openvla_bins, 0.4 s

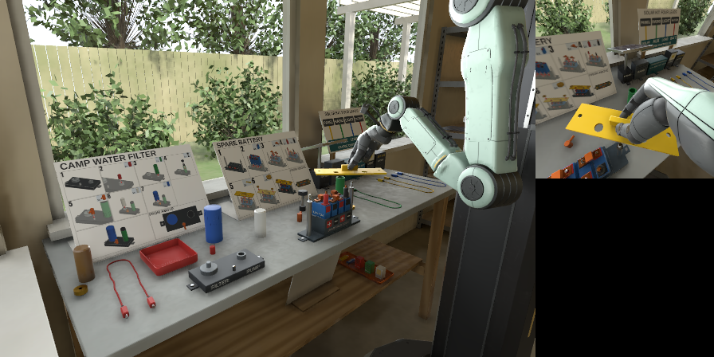R 292 -48 1159, -49 84 21, 12 -17 98, 1, tips 20 41 148, 22 69 150, 8 54 76, -14 52 67. Base. Camera 481, -1 -96 -28

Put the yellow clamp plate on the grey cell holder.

88 137 80 128 43 102 0 128 128 128 128 128 128 128 128 128 128 128 128 128 128 128
